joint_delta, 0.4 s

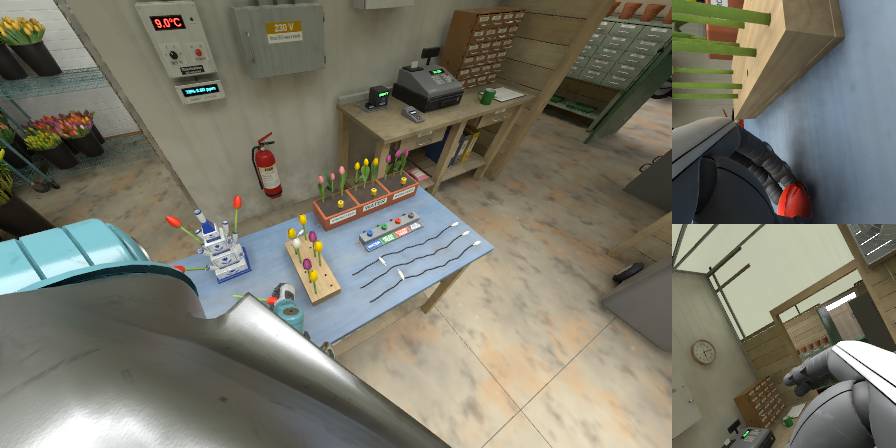R joints 95 50 -38 126 -127 79 -61, 435 -153 854, 57 79 -22, 81 -51 27, 96, tips 15 -12 123, 21 106 124, 4 106 125. L joints -18 17 -20 84 -49 -69 56, 223 394 20, -26 61 -75, -92 -39 0, 23, tips 15 -27 125, 21 -65 126, 4 -65 126. Torso joints 522. Base. Head 34 49. Camera 83 44 777, 55 37 -75, 56 -83 0

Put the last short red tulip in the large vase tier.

R500501500500500500500500 L492493499551503467465485t500495499i500502499m500501499 B500500500
